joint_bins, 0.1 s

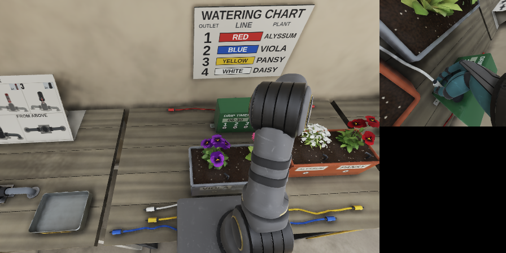R joints -5 30 -41 106 43 55 -149, 434 -187 953, 16 -45 -88, 10 89 -44, 9, tips 12 26 104, 20 48 105, 5 48 105. Torso joints 595. Base. Head -3 53. Camera 13 155 1558, 60 -3 -80, -5 -100 0

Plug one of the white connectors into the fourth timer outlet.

130 133 133 128 131 121 121 0 128 128 128 128 128 128 128 128 128 128 128 128 128 128 128
